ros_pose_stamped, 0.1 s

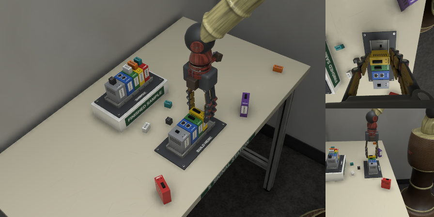R 620 159 970, 1 0 -100, -98 18 -1, 55. Camera 245 895 1842, 40 -57 -72, -86 -50 -8
pose: {position: {x: 0.6195, y: 0.1591, z: 0.9697}, orientation: {x: -0.641, y: 0.768, z: -0.003, w: 0.002}}
gripper: {position: 0.0546}

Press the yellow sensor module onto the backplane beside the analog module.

pose: {position: {x: 0.6196, y: 0.1582, z: 0.9669}, orientation: {x: -0.641, y: 0.768, z: -0.003, w: 0.003}}
gripper: {position: 0.0449}
